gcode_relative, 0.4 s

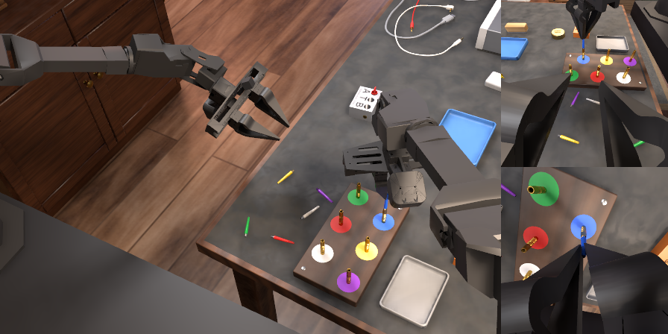R 438 -200 100, -2 -1 -100, 52 -86 0, 3. L 442 4 171, -2 -88 -47, -97 14 -21, 28. Camera -136 -346 853, 53 39 -75, 48 -87 -11

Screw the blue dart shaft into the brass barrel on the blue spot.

T1 G91 G1 X-0.5 Y1.1 Z0.0 A-0.2 B-0.2 C-27.6 S0.0
